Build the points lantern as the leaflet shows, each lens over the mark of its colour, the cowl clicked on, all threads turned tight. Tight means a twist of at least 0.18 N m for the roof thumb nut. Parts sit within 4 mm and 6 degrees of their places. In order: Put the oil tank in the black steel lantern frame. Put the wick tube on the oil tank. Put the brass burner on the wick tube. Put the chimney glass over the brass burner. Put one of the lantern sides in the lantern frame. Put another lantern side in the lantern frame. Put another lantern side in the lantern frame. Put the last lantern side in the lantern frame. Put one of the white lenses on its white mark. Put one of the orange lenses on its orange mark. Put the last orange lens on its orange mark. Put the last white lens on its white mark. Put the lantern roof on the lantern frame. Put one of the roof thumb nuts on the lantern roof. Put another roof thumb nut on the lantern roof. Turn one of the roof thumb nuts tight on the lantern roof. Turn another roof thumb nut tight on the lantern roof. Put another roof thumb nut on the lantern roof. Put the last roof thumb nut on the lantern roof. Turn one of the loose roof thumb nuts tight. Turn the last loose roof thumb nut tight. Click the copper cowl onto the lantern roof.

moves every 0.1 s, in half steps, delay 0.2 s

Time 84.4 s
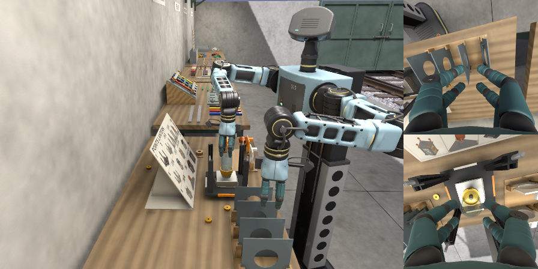C523 R525622499501600500523500597045t519469631i519531631m481531631r481469631e522556574 L545613394501600502480502402021t519519631i519482631m481482631r481519631e621565398

R501382574500538500500 L495556469496484501500
R501416613501558499500 L497530491
R500446644501574499500
R499472664501584499500
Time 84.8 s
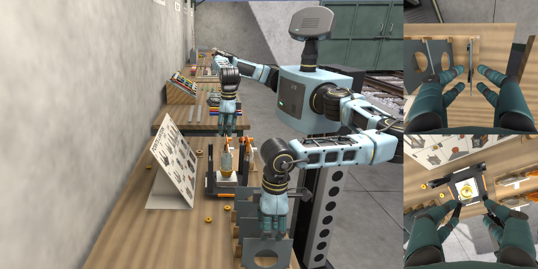C523 R525601505500600500536500593046t519469631i519531631m481531631r481469631e524545581 L543627383501600501497501400021t519519632i519481631m481481631r481519631e618567398

R499488673501588499500
R501498674501590499500
R502500673501592499500e583522653
R502502673501592499500
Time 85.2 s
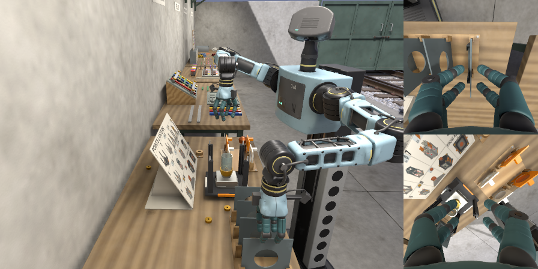C523 R524596532500600499574501567046t519469631i519531631m481531631r481469631e529543605 L543628384501600500497500400021t519519632i519481631m481481631r481519631e618568398

R501500671503592497500
R501502663503586497500
R500502650504578499500 L501498501
R500502619504562499500
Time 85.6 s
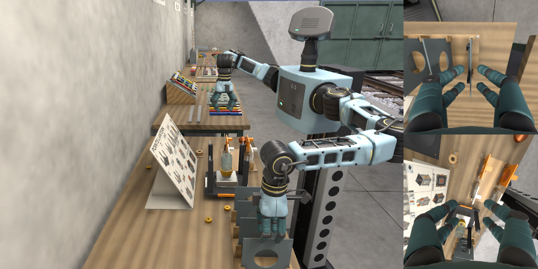C523 R524596560500600498598501522046t519469631i519531631m481531631r481469631e544549631 L543628384500600500497500400021t519519632i519481631m481481631r481519631e618568398

R501500585503544500500
R502500548503526500500
hold
hold
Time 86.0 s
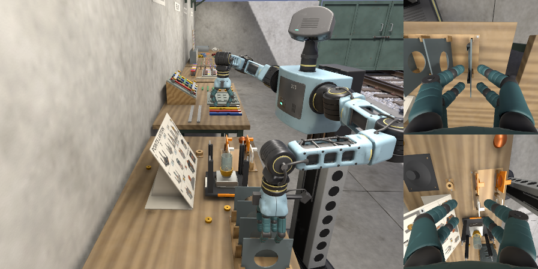C523 R524596578500600499599500488046t519469631i519531631m481531631r481469631e560558643 L543628384500600500497500400021t519519632i519481631m481481631r481519631e617568398

hold
hold
hold
hold
L501498504
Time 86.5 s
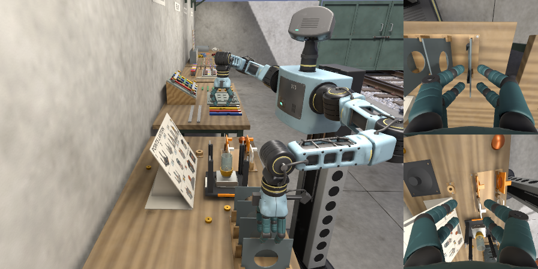C523 R524596580500600500599500485046t519469631i519531631m481531631r481469631e562559644 L543628384501600500497500400021t519519632i519481631m481481631r481519631e617568398

hold
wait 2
L503518500t500497500i500503500m500503500r500497500
L504536499500498503500t500495498i500506498m500506498r500495498
L504546499t500497500i500503500m500503500r500497500
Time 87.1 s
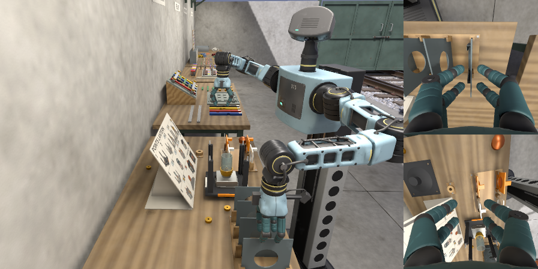C523 R524596580500600500599500485046t519469631i519531631m481531631r481469631e562559644 L542628384501600500497500400021t519519632i519481631m481481631r481519631e617568398

R503500500 L504538499
L503524500500500500500
hold
R503500503
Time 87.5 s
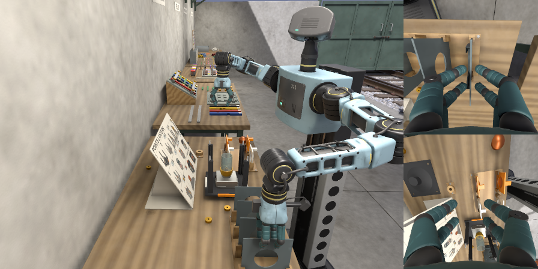C523 R524596580500600500599500485046t519469631i519531631m481531631r481469631e562559644 L543634383500600500498500400014t519515631i519485631m481485631r481516631e618569398

hold
hold
R501500501
Lt500494500i500505500m500505500r500495500
hold
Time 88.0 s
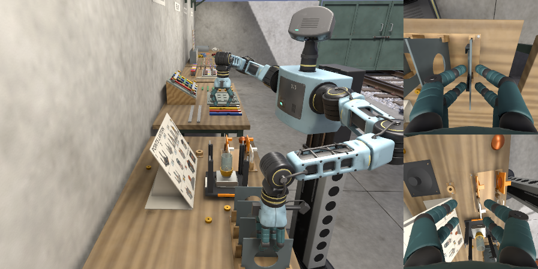C523 R524597580500600500599500485046t519469631i519531631m481531631r481469631e562559644 L543635383500600500498500400015t519515632i519485631m481484631r481516631e617569398

Lt500494500i500505500m500505500r500495500
Lt500493499i500505500m500505500r500495500
Li500505500m500505500r500495500
Lt500498500i500505500m500505500r500495500
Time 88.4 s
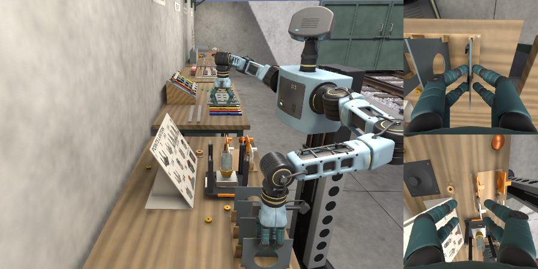C523 R524597580500600500599500485046t519469631i519531631m481531631r481469631e562559644 L543635383500600500498500400004t519509632i519489631m481489631r481511631e617569398

L501492501t500496498i500506498m500506498r500495498
L501478501t499488494i500517491m500517491r500485492
L501450501t499480489i500527483m500527483r500474484
L501414501t500479487i500529480m500529480r500472481
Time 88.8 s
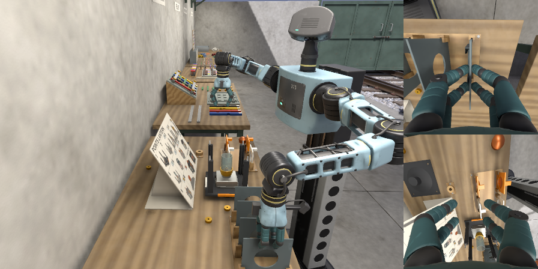C523 R524597580500600500599500485046t519469631i519531631m481531631r481469631e562559644 L543635383500600500498500400000t519507632i519492632m481492632r481507631e617569398

L501380507500498500500
L500356514500496500500m500528481
L491344537500486500500t500480488
Re499502499 L480340566501474499500e459478501
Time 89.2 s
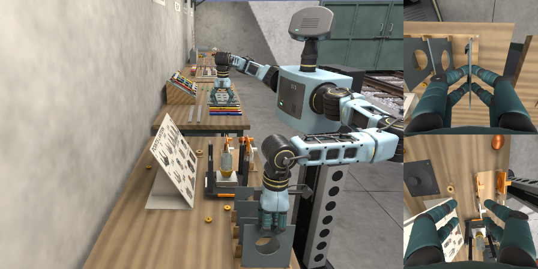C523 R524597580500600500599500485046t519469631i519531631m481531631r481469631e562559644 L543621384500600500498500400000t519505630i519493631m481493631r481506630e618567398

L467348604500460497500
L458360635502448496500
L451388657502438496500
L448420669502434496500
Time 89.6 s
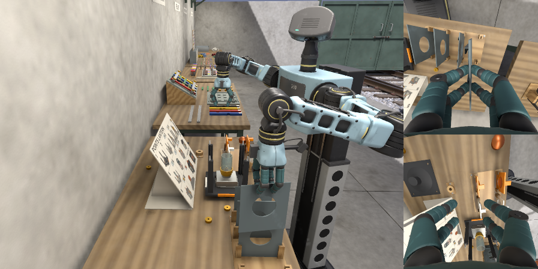C523 R524597580500600500599500485046t519469631i519531631m481531631r481469631e561559644 L539596395500600500514500401000t519505630i519493631m481493631r481506630e614564398

L448454672503432497500e406470524
L448478672503432497500e407462531
L450492673504432499500e413456536
L450496673504432499500e407462545
